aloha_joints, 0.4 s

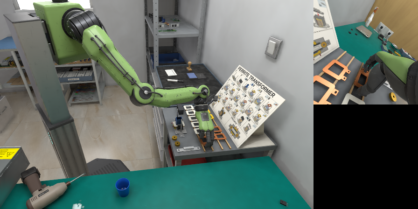R joints 16 38 64 -97 106, 392 -574 876, -1 -2 -100, -54 -84 2, 69, tips 15 5 125, 24 88 125, 6 89 125, -10 40 66. Torso joints 821. Base. Camera -227 -961 1519, 53 65 -54, 77 -64 -1
[0.286, 0.668, 1.110, -1.685, 1.851, 0.72, 0.015, 0.005, 0.125, 0.024, 0.088, 0.125, 0.006, 0.089, 0.125, -0.010, 0.040, 0.066, 0.821, 0.000, 0.000, 0.000]

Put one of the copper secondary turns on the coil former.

[0.235, 0.664, 1.151, -1.635, 1.922, 0.72, 0.015, 0.005, 0.125, 0.024, 0.089, 0.125, 0.006, 0.089, 0.125, -0.010, 0.040, 0.065, 0.821, 0.000, 0.000, 0.000]
